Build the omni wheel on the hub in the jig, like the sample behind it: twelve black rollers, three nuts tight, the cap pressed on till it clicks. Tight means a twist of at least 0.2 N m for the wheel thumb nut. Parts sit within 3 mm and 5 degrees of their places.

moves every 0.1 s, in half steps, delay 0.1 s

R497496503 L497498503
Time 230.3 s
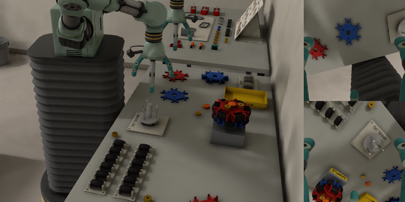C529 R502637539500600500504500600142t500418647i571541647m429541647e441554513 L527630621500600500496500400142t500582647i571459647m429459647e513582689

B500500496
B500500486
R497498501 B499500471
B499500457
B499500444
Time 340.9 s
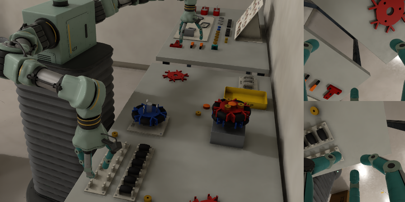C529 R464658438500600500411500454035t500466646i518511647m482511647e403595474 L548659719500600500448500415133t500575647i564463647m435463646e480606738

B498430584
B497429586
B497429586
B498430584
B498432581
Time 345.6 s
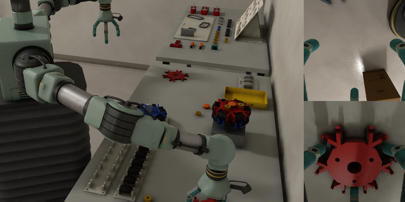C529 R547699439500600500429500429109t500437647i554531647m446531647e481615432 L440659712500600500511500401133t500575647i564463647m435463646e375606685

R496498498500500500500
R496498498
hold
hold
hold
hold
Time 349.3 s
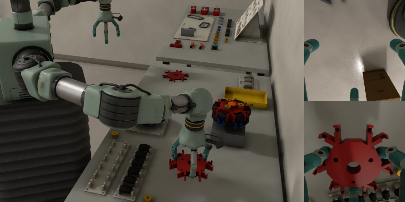C529 R533681477500600500411500454086t500447647i544524646m456524646e480604432 L440659712500600500511500401133t500575647i564463647m435463646e375606685

R426462675502544501500
R426464675502544501500
R426464675502542501500
R428464676500542500500
R428466676500542500500
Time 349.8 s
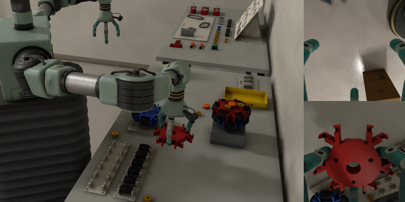C529 R520675510500600500402500480086t500447647i544524646m456524646e490601445 L440659713500600500511500401133t500575647i564463647m435463646e375606685

R428468676501544503500
R428472676501544503500
R430478670502542501500
R434486663502540501500
R441492640502534501500
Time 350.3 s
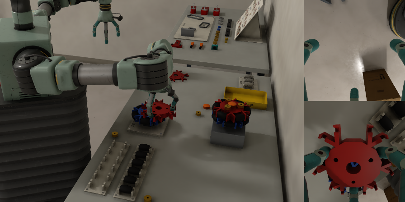C529 R507670543500600500400500508086t500447647i544524646m456524646e499600471 L440659713500600500511500401133t500575647i564463647m435463646e375606685

R450500614502528501500
R465502578502520501500
R478504547
hold
R494500508
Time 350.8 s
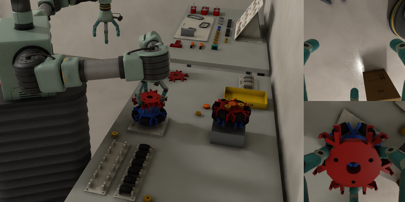C529 R500670562499600500403499523086t500447647i544524646m456524646e501602491 L440659713500600500511500401133t500575647i564463647m435463646e375606685

R497498501
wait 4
Rt500524496m535483489
R498496495
hold
hold
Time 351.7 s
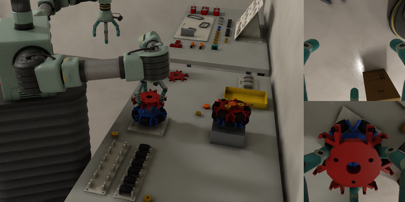C529 R499671563499600500403499523086t500447647i544524646m456524646e501602493 L440659713500600500511500401133t500575647i564463647m435463646e375606685

hold
R499498497
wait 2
R499500497
R499502497501502498500
R499506497
R499510497
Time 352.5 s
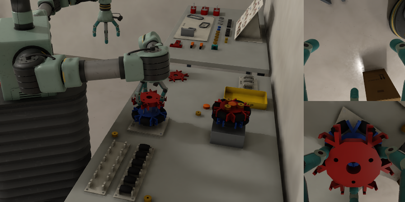C529 R499671563500600501403500524086t500447647i544524646m456524646e501602492 L440659713500600500511500401133t500575647i564463647m435463646e375606685

R499512497
R499514497t500523496i465484490m535484490
R497514497
R497514497
R497514497
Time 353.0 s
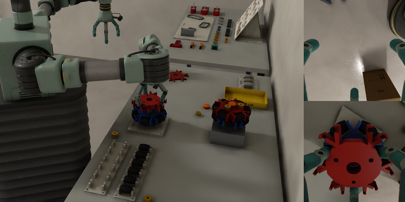C529 R500674563500600501403500524086t500448646i544524646m457524646e501604492 L440659713500600500511500401133t500575647i564463647m435463646e375606685

R497514497
R497514497
R497514497m534484490
R497514497t500522497
R496514498
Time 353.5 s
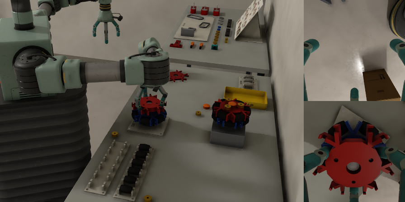C529 R500677563500600501403500524086t500448646i544524646m456524646e501606492 L440659713500600500511500401133t500575647i564463647m435463646e375606685

R498514499i466485491
R498514499
R497514497
R497514497
R497512497
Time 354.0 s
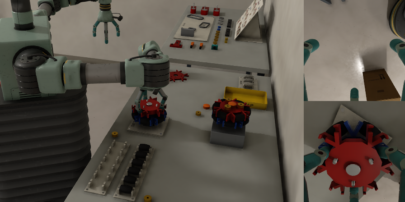C529 R500680563500600501403500524086t500448646i544524646m457524646e502608493 L440659713500600500511500401133t500575647i564463647m435463646e375606685

R497512497
R497510497
hold
hold
hold
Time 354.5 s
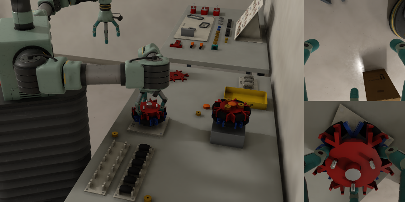C529 R500683563500600501403500524086t500448646i544524646m456524646e502610493 L440659713500600500511500401133t500575647i564463647m435463646e374606685

hold
Rt500517498i473488494m526487494
Rt500506500i491496500m509496500
Rt500499500i501500500m499500500
Rt500498500i502501500m499501500
Rt500497500i503502500m498502500
Rt500497500i503502500m498502500
Rt500489500i510507500m489508500
Rt500483500i515510500m484510500
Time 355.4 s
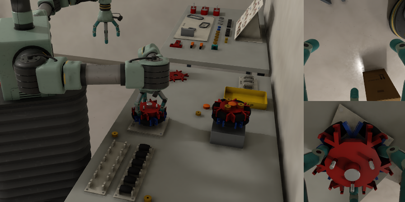C529 R499683563500600501403500524093t500443647i547526647m453526647e502610493 L440659713500600500511500401133t500575647i564463647m435463646e375606685

Rt500487500m487508500
hold
hold
hold
Rt500501500
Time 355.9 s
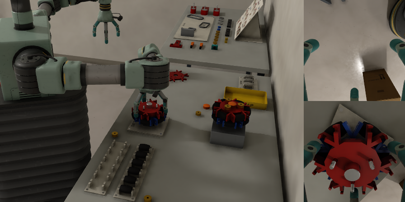C529 R499683563500600501403500524127t500428647i561536647m438535647e502610493 L440659713500600500511500401133t500575647i564463647m435463646e375606685

hold
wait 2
R499486497t500509500i493496500m507496500
R499472497500498500500t500512500i490494500m510495500e499474502
R498450488500490500500i490494500m510495500e499460493
R496436472500478500500t500506500i490494500m510495500
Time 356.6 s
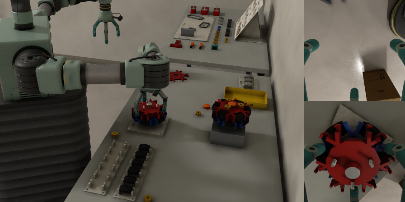C529 R499681563500600501403500524109t500438647i554531647m445531647e502609493 L440659713500600500511500401133t500575647i564463647m435463646e375606685

R495432446498454499500t500504500i490494500m510494500
R491438418498428499500t500504500i490494500m510494500
R489456387498398499500t500506500i490494500m510494500
R488476365500378500500t500508500i490494500m510494500
R485498350500364500500t500509500i490494500m510494500
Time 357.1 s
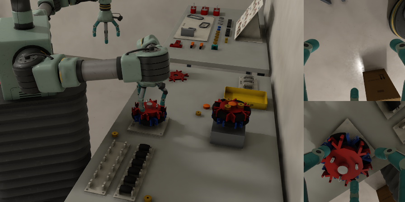C529 R499670550501600500401501485082t500446647i540523647m460523647e501599483 L440659713500600500511500401133t500575647i564463647m435463646e375606685

R485518346500360500500t500508500i490494500m510494500
R485544350500364500500t500511500i489494500m511494500
R487566362500374500500t500512500i490495500m510494500
R487580386498396499500t500512500i495498500m505497500
R490584411498418499500t500513500i497498500m504498500
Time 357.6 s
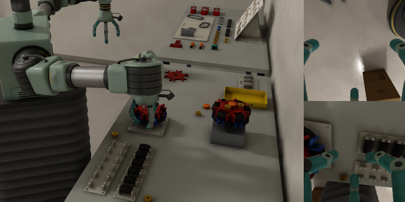C529 R496676523500600501447501415049t500462647i525515647m474515647e494597457 L440659713500600500511500401133t500575647i564463647m435463646e375606685

R493570440498446499500t500504499i495497498m506497498
R494552463499468502500t500511496i483490493m517490493
R497530481500484500500t500503499i497498499m503498499
Rt500511497i491495496m509495496
Rt500499502i509505503m491505503
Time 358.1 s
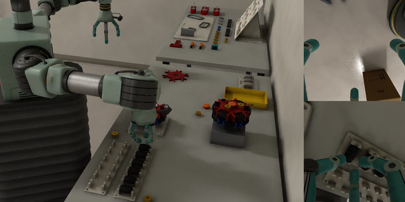C529 R495688514500600500475500403024t500475645i515509643m485509644e491602448 L440659713500600500511500401133t500575647i564463647m435463646e375606685

Ri508504503
hold
Rt500498501
Rt500492501i496498501m503498501
Rt500492500
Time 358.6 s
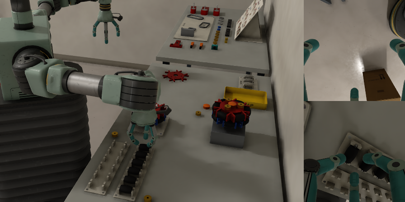C529 R495688514500600500476500403036t500474647i523513646m477513646e491603448 L440659713500600500511500401133t500575647i564463647m435463646e375606685

Ri496498500
Rm502499500
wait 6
R499504497
R499512497
R500526496
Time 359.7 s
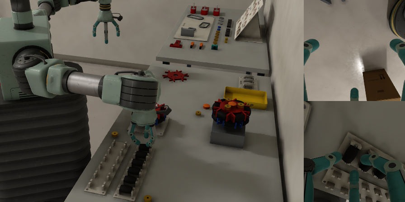C529 R495688514500600500476500403035t500466646i519511647m481511647e491603448 L440659713500600500511500401133t500575647i564463647m435463646e375606685

R500536496
R500538496
R499532497
R498520499500502500500e505510509
Re504504506
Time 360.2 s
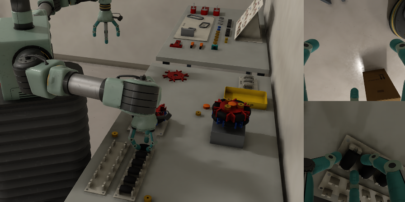C529 R496694513500600500476500403035t500466646i519511647m481511647e492607449 L440659713500600500511500401133t500575647i564463647m435463646e375606685

hold
R499498497
hold
hold
Rt500506501i496498501m504498501
hold
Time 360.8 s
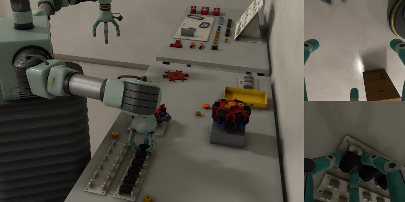C529 R496696513500600500475500403035t500466646i519511647m481511647e492607449 L440659713500600500511500401133t500575647i564463647m435463646e375606685

Rt500507500
Rt500508499i495497499m505497499
Rt500509499i495497499m505497499
Rt500509498i495497499m505497499
Rt500511497i495496499m505496499
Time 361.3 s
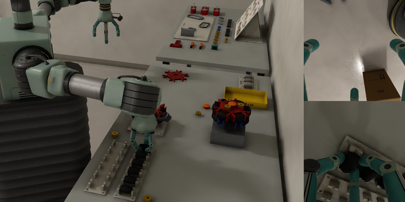C529 R496696514500600500475500403024t500472648i514508648m486509648e492607449 L440659713500600500511500401133t500575647i564463647m435463646e375606685

Rt500513495i494495498m505495498
Rt500514495i493494497m506494497
Rt500515494i493493496m507493496
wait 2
R497498497
R497494497
R497484497
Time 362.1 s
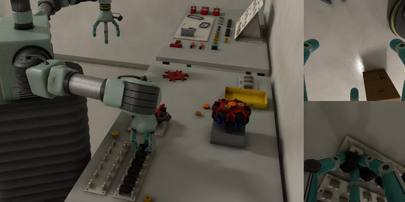C529 R496696514500600500475500403022t500474648i513508648m487509648e492607449 L440659713500600500511500401133t500575647i564463647m435463646e375606685

R497470501
R497448512498496499500
R498426530496492498500
R499408560490486498500
R498398588486480498500
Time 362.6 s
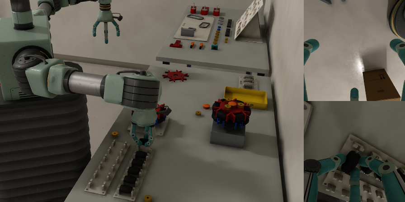C529 R496688516501600499477499403022t500475647i513509648m487509648e492603450 L440659712500600500511500401133t500575647i564463647m435463646e375606685

R497396620479474498500
R496402644476468496500e528412692
R494418663473464497500e515422721
R494438675470460498500
R495460682470460500500
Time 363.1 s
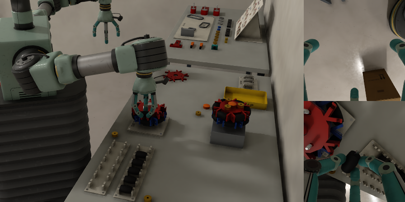C529 R496671539504599485495486401022t500475647i513509648m487509648e498588478 L440659713500600500511500401133t500575647i564463647m435463646e375606685

R494478684470460500500
R494498669471462501500
R495514646475466503500
R497528605481474503500
R500532567487482501500
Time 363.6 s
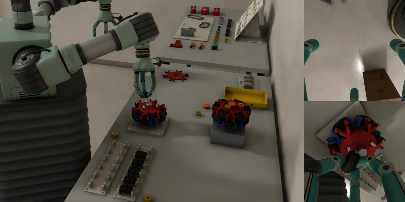C529 R496669571508594468519467408022t500475647i513509648m487509648e492584522 L440659713500600500511500401133t500575647i564463647m435463646e375606685

R503532529
R502526505
R502516494500498500500
hold
hold
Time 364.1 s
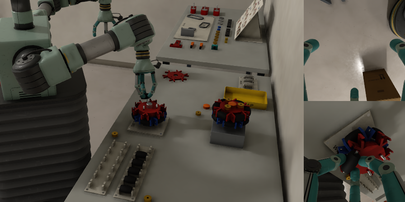C529 R496674577510593464524463411022t500475647i513509648m487509648e488589533 L440659713500600500511500401133t500575647i564463647m435463646e375606685

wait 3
R499498497
R499500497501498498500
R498504499
R496508498
R496512498
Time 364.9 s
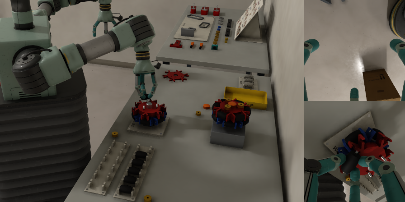C529 R496675577510593464525463411022t500475647i513509648m487509648e488590533 L440659713500600500511500401133t500575647i564463647m435463646e375606685

R497512497
R499514497
R499512497
R499510497
R499508497
